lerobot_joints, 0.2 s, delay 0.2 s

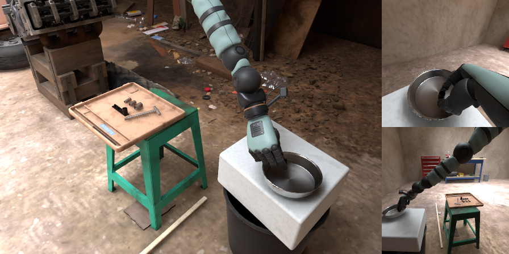R joints -78 40 21 8 -14 49, 154 682 435, -27 43 -86, 83 55 2, 4, tips 16 31 124, 21 57 126, 5 44 67, -12 42 59, -27 39 53. Torso joints 14. Base. Camera 741 945 996, -56 -58 -59, -72 70 0
{"j1.pos": -78.1, "j2.pos": 39.7, "j3.pos": 21.2, "j4.pos": 8.5, "j5.pos": -13.9, "j6.pos": 49.3, "grip.pos": 4, "thumb_x.pos": 15.6, "thumb_y.pos": 31.3, "thumb_z.pos": 124.5, "index_x.pos": 21.3, "index_y.pos": 56.9, "index_z.pos": 125.7, "middle_x.pos": 5.0, "middle_y.pos": 43.7, "middle_z.pos": 66.6, "ring_x.pos": -11.6, "ring_y.pos": 42.0, "ring_z.pos": 59.1, "little_x.pos": -27.4, "little_y.pos": 39.0, "little_z.pos": 53.4, "t1.pos": 13.6, "forward.pos": 0.0, "left.pos": 0.0, "turn_left.pos": 0.0}

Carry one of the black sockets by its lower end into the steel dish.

{"j1.pos": -78.1, "j2.pos": 40.1, "j3.pos": 20.2, "j4.pos": 8.5, "j5.pos": -13.5, "j6.pos": 49.4, "grip.pos": 0, "thumb_x.pos": 16.8, "thumb_y.pos": 35.7, "thumb_z.pos": 123.3, "index_x.pos": 21.3, "index_y.pos": 53.4, "index_z.pos": 124.2, "middle_x.pos": 5.0, "middle_y.pos": 43.7, "middle_z.pos": 66.7, "ring_x.pos": -11.7, "ring_y.pos": 41.9, "ring_z.pos": 59.2, "little_x.pos": -27.7, "little_y.pos": 38.9, "little_z.pos": 53.5, "t1.pos": 13.6, "forward.pos": 0.1, "left.pos": -0.2, "turn_left.pos": 0.0}
